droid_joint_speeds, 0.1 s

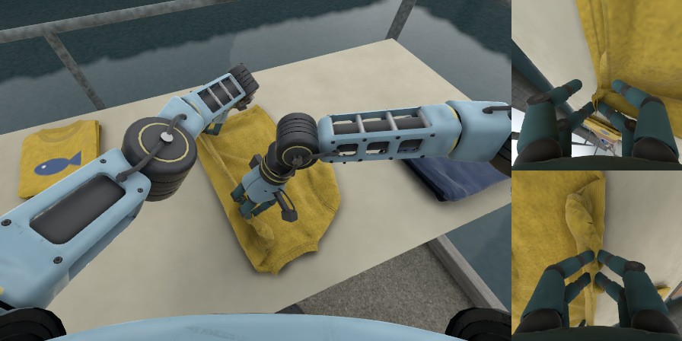R joints 85 32 -102 117 -94 57 144, 346 18 85, -9 38 -92, -47 80 37, 0, tips 19 -10 130, 19 6 132, -19 2 130, -19 -14 130. L joints 76 -16 -122 10 -104 79 -122, 639 165 47, 21 59 -78, -88 -24 -42, 40, tips 19 28 131, 19 -28 131, -19 -8 130, -19 8 130. Torso joints 694. Base. Head 0 57. Camera 124 -1 581, 54 0 -84, 0 -100 0

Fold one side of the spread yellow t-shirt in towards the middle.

[-0.04, -0.26, -0.01, 0.00, -0.22, -0.03, 0.37, 1.00, 0.000, 0.000, 0.000, 0.000, 0.000, 0.000, 0.000, 0.000, 0.000, 0.000, 0.000, 0.000, 0.00, 0.00, 0.00, 0.01, 0.00, 0.00, 0.00, 0.64, 0.000, 0.000, 0.000, 0.000, 0.000, 0.000, 0.000, 0.000, 0.000, 0.000, 0.000, 0.000, 0.000, 0.000, 0.000, 0.00, 0.00, 0.00]
